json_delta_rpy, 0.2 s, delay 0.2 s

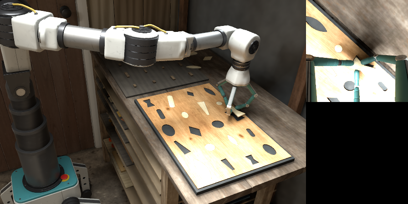R 712 -444 14, 0 3 -100, 17 -98 -3, 24, tips 0 -16 167, 17 9 168, -17 9 168. Base. Camera 32 -1200 716, 35 75 -56, 91 -42 0

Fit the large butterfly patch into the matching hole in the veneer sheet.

{"arm": {"position": {"x": 0.3, "y": 0.5, "z": -4.8}, "grip": 0.05}}
